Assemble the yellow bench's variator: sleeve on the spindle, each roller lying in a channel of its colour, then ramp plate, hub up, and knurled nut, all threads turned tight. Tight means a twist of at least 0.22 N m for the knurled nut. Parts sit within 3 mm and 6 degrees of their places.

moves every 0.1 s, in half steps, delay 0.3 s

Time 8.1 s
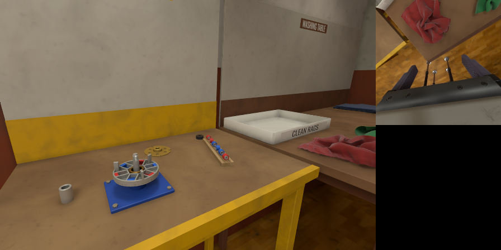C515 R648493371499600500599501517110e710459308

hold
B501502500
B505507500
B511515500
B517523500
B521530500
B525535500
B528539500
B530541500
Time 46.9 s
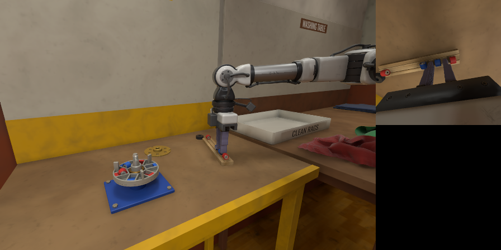C515 R526559388500600500521500402023e616494378

hold
hold
R500500500500500500496
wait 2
R500488500
R499476499
R485464489500498500500
R469460477500494500500
R449458461500490500500
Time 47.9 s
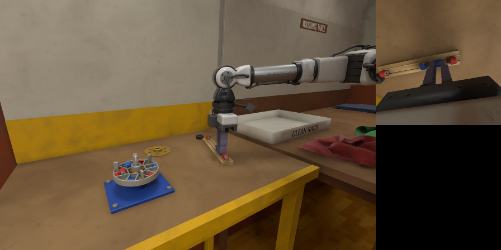C515 R526560387500600500520500402013e616494378

R432458449500486500500
R421460442500486500500
R418460439500484500500e413488510
R416466438500484500500e411488506
R415472436500484500500e409490502
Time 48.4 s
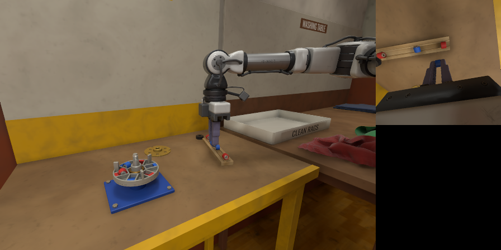C515 R518551382500600500525500403013e608489379

R413482435500484500500e406488496
R413488435500484500500e403490491
R413494438499486501500e404496486
R418500439499486501500e410502483
R432514449500488500500
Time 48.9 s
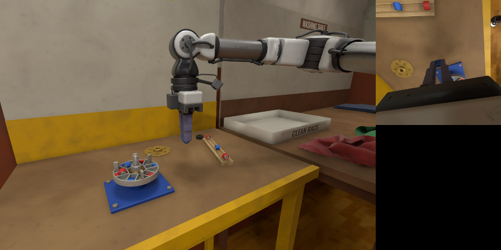C515 R495542364501600500540500408013e584486380

R450524463500492500500
R472526480
R488524492500498503500
R499516499
R500508500
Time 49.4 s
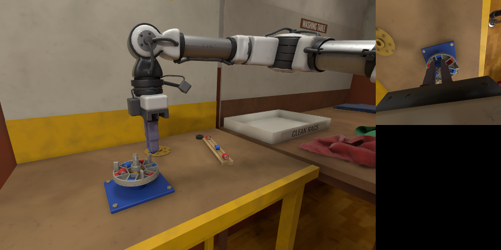C515 R477543350501600500550499413013e563486377

hold
hold
hold
hold
hold
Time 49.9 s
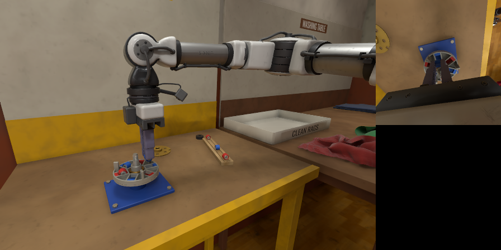C515 R475547349500600500550500414013e562488376

R501506499
R501512499
R503520500
R501522501
R500520500
R500516500500500500510
R500510500500500500503
hold
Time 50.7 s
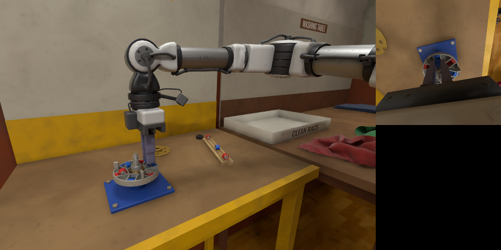C515 R476550349500600500551500414013e563490377

hold
hold
hold
hold
hold
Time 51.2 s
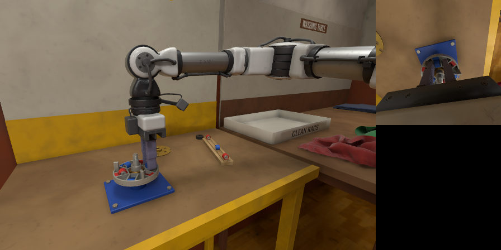C515 R476552349500600500551500414022e563491377

hold
R500486500
R503472500
R513458506500502500500
R529458516500506500500
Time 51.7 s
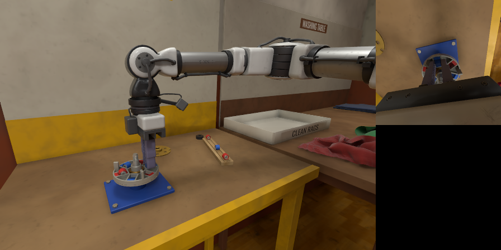C515 R476552349500600500550500414016e563491377

R557470533500510500500
R581486544500514497500
R599498555500518497500
R603504556500518500507
R605510557500518500500e615512507
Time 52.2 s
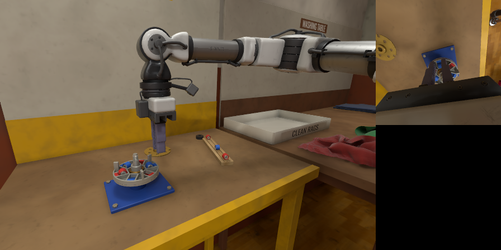C515 R484544354500600500546500411016e569486378

R605516557500518500500
R605522557499518499500
R603524556499518499500
R592522551501516499500
R576522542501514499500
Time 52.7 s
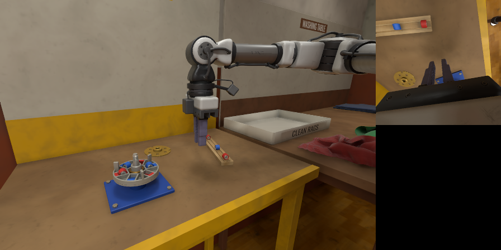C515 R510546368500600500531500405023e597487381

R547522526
R522522512500504500500
R506516503
R501508501
hold
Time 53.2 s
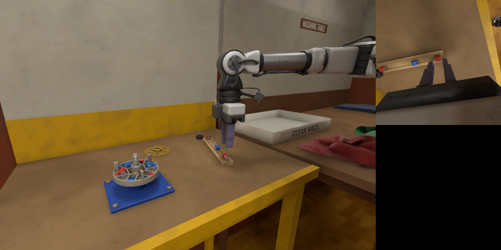C515 R528551379500600500521500402023e619490377

R500502500
hold
hold
hold
R497504500
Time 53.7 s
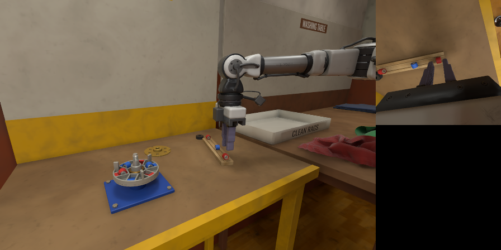C515 R529553379500600500520500402023e620491376

R496512499
R494524497499498499500
R496530499
R497526500
R497518500501500501487
R499510499
R500504500500500500500
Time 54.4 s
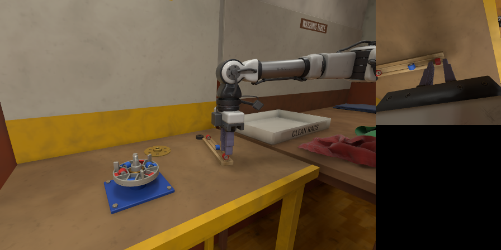C515 R528557378501600500521499402023e618493377

hold
hold
hold
R500500500500500500496
hold
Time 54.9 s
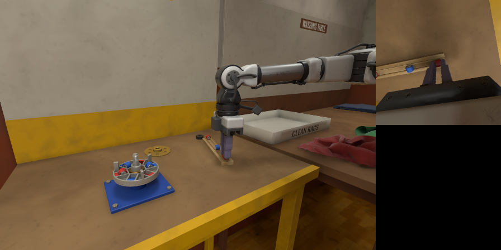C515 R527560379500600500521500402013e618494377

hold
R500488500
R497476497500502500500
R485464489500506500500
R469462477500512500500
R449460464500520500500
R430460452500528500500
R418460445500534500500
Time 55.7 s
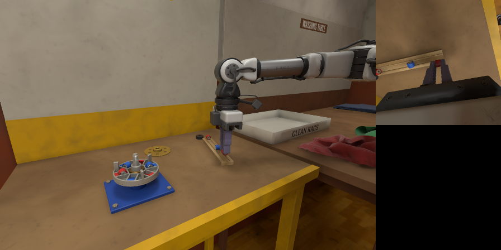C515 R526555377500600500518500402013e617492377

R414460440501536501500e407482510
R413464438501536501500e404482505
R412470436500534500500
R411480438499536501500
R409488436500536503500
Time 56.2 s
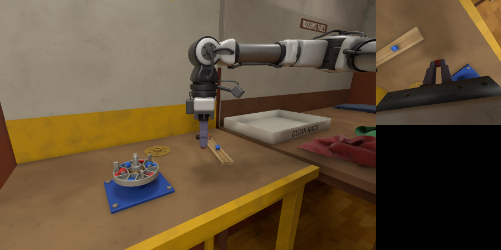C515 R507545364500600500491500400013e599486380

R411496438501534501500
R415500442500532500500
R430512452500526500500
R450522466500520503500
R472526480500512503500
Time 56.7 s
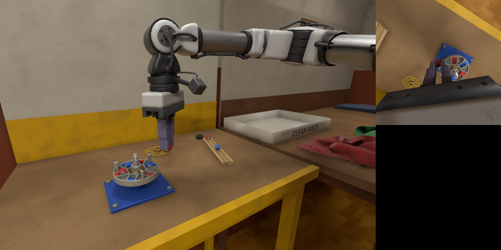C515 R485541348501600500462500408013e573481378

R490524491
R499518499
hold
hold
R500500500
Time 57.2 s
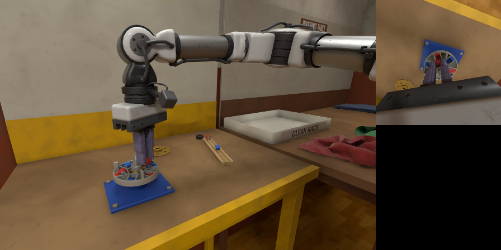C515 R476546341500600500450500413013e560483375

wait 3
R500506500
R501512501
R501518501
R500522500
R500522500
R500518500500500500510
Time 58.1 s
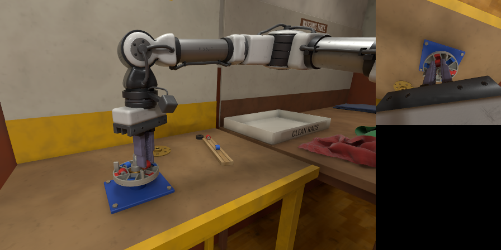C515 R476548341500600500450500413013e560484375

R500508500500500500503
R500502500
hold
hold
hold
